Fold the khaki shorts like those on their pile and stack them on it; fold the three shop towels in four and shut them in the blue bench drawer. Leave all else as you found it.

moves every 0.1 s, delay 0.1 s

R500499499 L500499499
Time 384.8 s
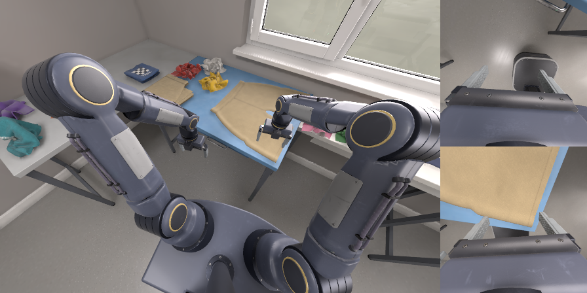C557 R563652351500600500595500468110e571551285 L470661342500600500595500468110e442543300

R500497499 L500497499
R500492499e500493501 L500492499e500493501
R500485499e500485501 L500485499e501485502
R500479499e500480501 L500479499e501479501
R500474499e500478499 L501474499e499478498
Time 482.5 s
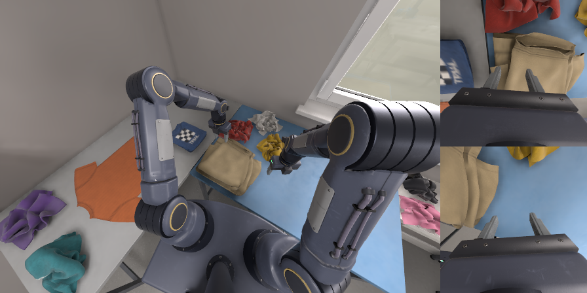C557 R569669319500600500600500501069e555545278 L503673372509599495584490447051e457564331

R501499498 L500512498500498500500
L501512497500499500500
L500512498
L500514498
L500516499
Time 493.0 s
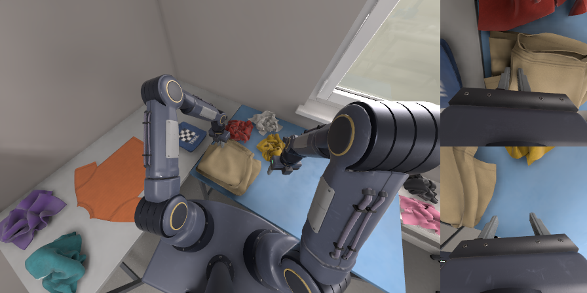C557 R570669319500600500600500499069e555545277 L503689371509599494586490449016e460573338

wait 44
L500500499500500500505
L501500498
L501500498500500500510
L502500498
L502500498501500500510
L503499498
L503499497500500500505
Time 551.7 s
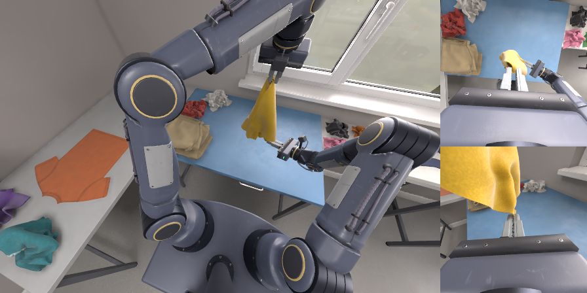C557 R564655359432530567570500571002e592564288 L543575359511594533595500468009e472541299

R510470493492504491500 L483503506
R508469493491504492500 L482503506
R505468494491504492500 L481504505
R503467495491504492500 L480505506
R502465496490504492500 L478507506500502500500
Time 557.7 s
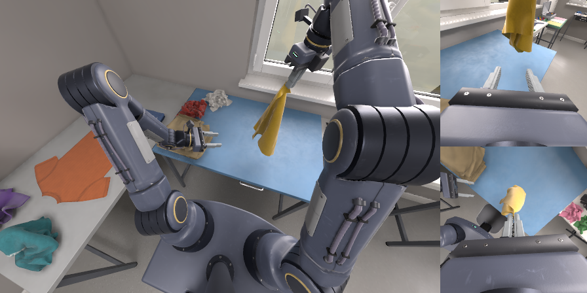C557 R559578357492598516589500545002e550543273 L501648353592534522523500403054e436554316

hold
hold
hold
hold
hold
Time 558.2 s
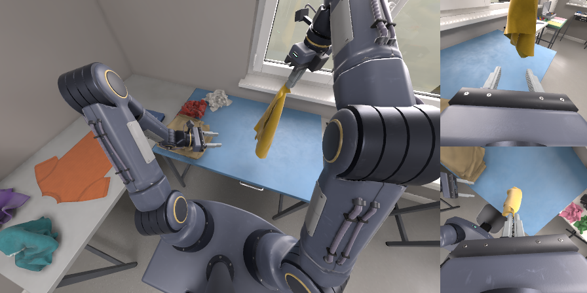C557 R559578357492598516589500545002e550543273 L501648353592534522523500403054e436554316

hold
hold
hold
hold
hold
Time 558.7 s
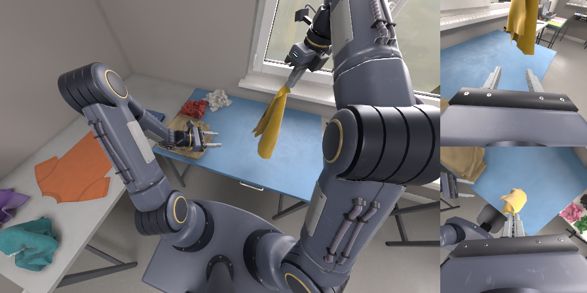C557 R559578357492598516589500545002e550543273 L501648353592534522523500403054e436554316

hold
hold
hold
hold
hold
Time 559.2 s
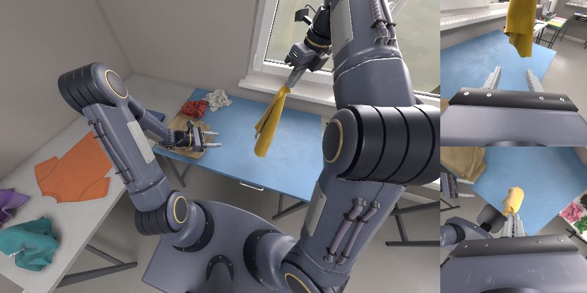C557 R559578357492598516589500545002e550543273 L501648353592534522523500403054e436554316

hold
hold
hold
hold
hold
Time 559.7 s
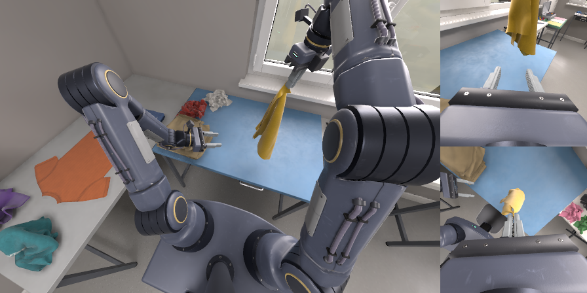C557 R559578357492598516589500545002e550543273 L501648353592534522523500403054e436554316

hold
hold
hold
hold
hold
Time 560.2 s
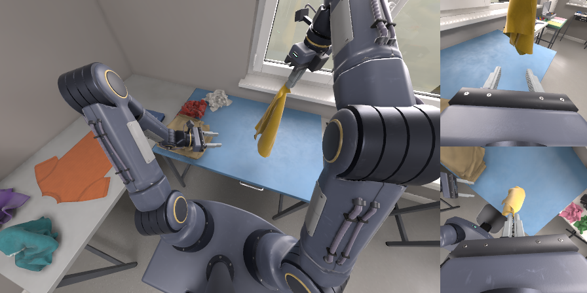C557 R559578357492598516589500545002e550543273 L501648353592534522523500403054e436554316

hold
hold
hold
hold
hold
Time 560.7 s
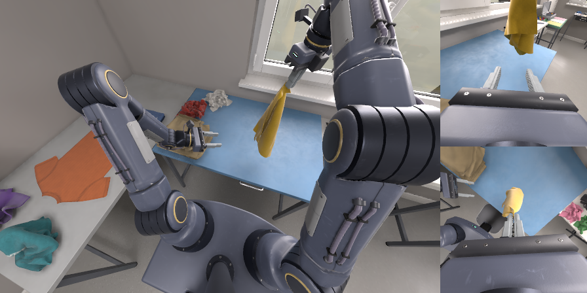C557 R559578357492598516589500545002e550543273 L501648353592534522523500403054e436554316

hold
hold
hold
hold
hold
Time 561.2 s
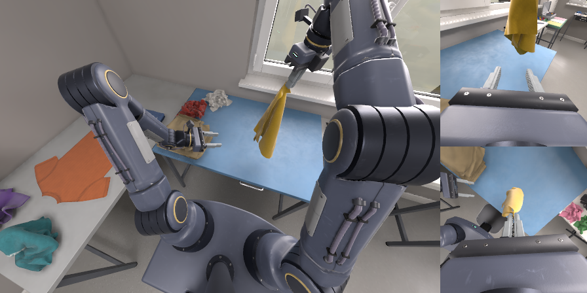C557 R559578357492598516589500545002e550543273 L501648353592534522523500403054e436554316

hold
hold
hold
hold
hold
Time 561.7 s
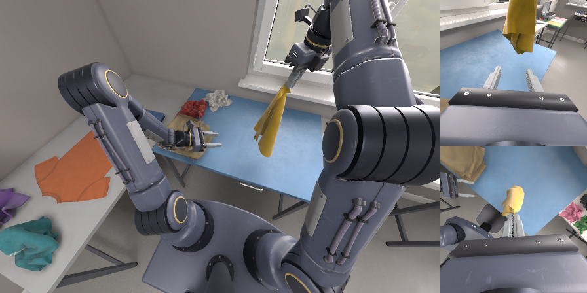C557 R559578357492598516589500545002e550543273 L501648353592534522523500403054e436554316

hold
hold
hold
R502500498500506500500
R502500498500511500500
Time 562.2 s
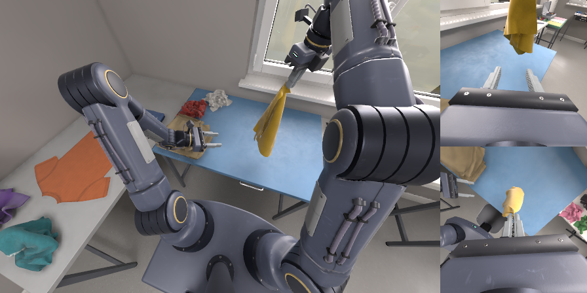C557 R559579357492598516590500544002e550543273 L501648353592534522523500403054e436554316

R501499498500512500500
R501499498500513500500
R501499499500513500500
R502499499500513500500e492501501
R502499498500513500500
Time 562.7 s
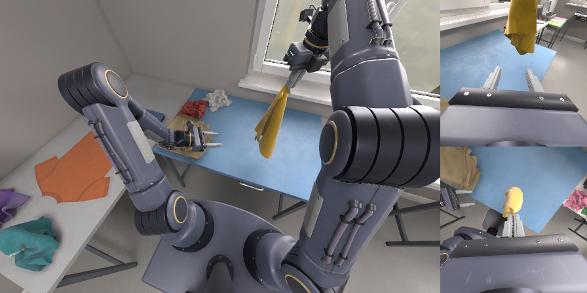C557 R560579357496599517598500522002e547543273 L501648353592534522523500403054e436554316

R501499498500513500500
R501500498500512500500
R502500498500512500500
R502499498500513500500
R502499498501513500500
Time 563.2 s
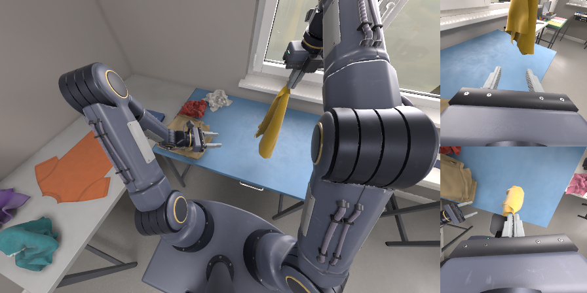C557 R560579356500599517600500499002e545544273 L501648353592534522523500403054e436554316

R501499498501513500500
R501499498500513500500
R502499498500512500500
R502500498500512500500
R501500498500512500500
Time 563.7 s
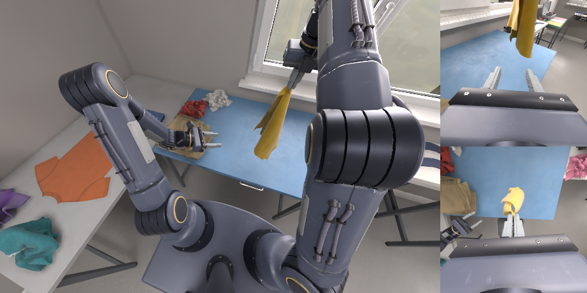C557 R561579356504598517597500475002e543544273 L501648353592534522523500403054e436554316

R501499498500513500500
R502499498500513500500
R502499498500513500500
R501499498500512500500
R501499498500512500500e493505505
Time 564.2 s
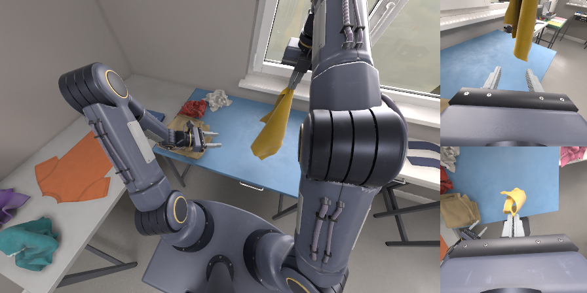C557 R561579356508599515588500453002e540545274 L501648353592534522523500403054e436554316

R501500498500512500500
R501500498500512500500
R502499498500508500500
L501499499
hold
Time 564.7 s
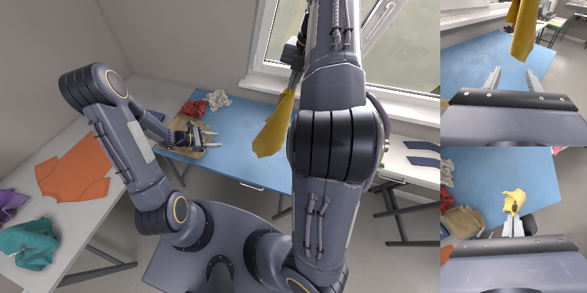C557 R562579356511599513578500437002e538547276 L501648353592534522523500403054e436554316

hold
hold
hold
hold
hold
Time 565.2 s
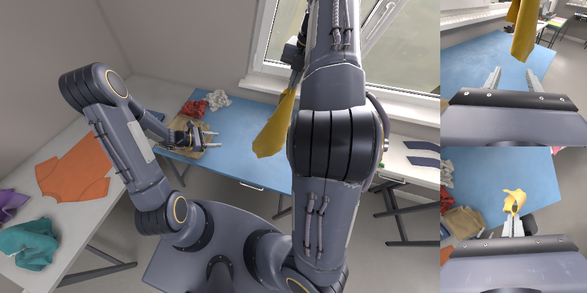C557 R562579356511599513578500438002e538547276 L501648353592534522523500403054e436554316

hold
hold
hold
hold
hold
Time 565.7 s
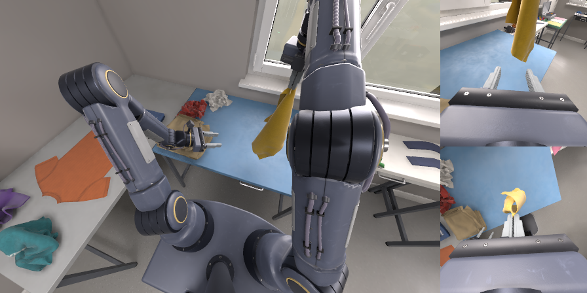C557 R562579356511599513578500438002e538547276 L501648353592534522523500403054e436554316

hold
hold
hold
hold
hold
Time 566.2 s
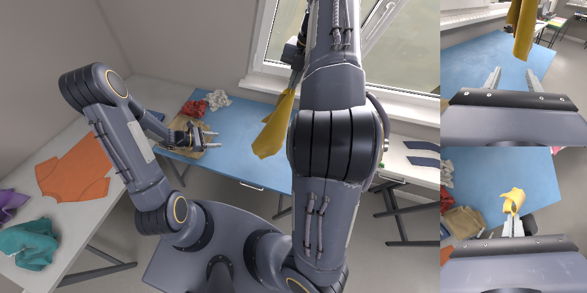C557 R562579356511599513578500438002e538547276 L501648353592534522523500403054e436554316

hold
hold
hold
hold
hold
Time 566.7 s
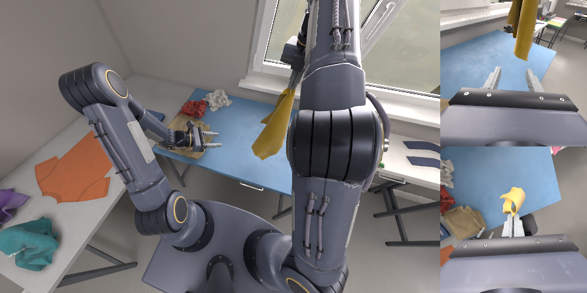C557 R562579356511599513578500438002e538547276 L501648353592534522523500403054e436554316

hold
hold
hold
hold
hold
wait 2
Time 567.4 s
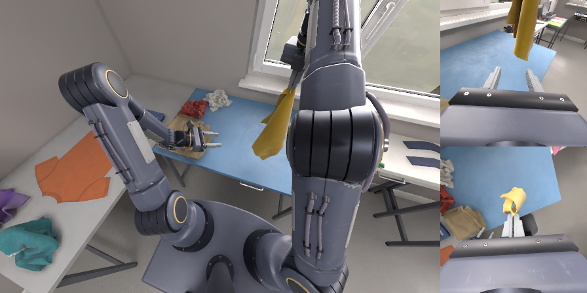C557 R562579356511599513578500438002e538547276 L501648353592534522523500403054e436554316

hold
hold
hold
hold
hold
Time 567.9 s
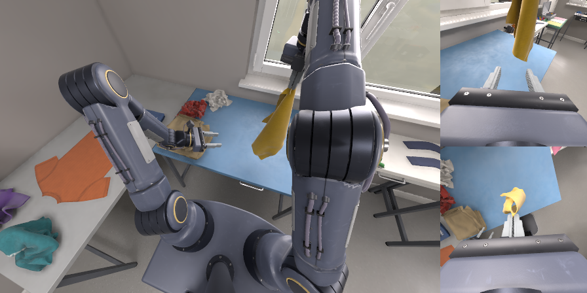C557 R562579356511599513578500438002e538547276 L501648353592534522523500403054e436554316

hold
hold
hold
hold
hold
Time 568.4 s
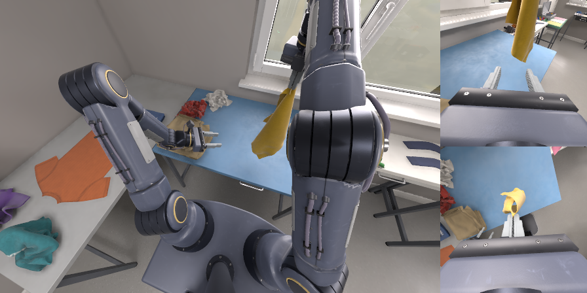C557 R562579356511599513578500438002e538547276 L501648353592534522523500403054e436554316

hold
hold
hold
hold
hold
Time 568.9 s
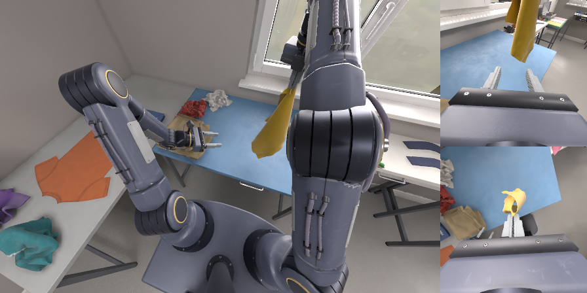C557 R562579356511599513578500438002e538547276 L501648353592534522523500403054e436554316

hold
hold
hold
hold
hold
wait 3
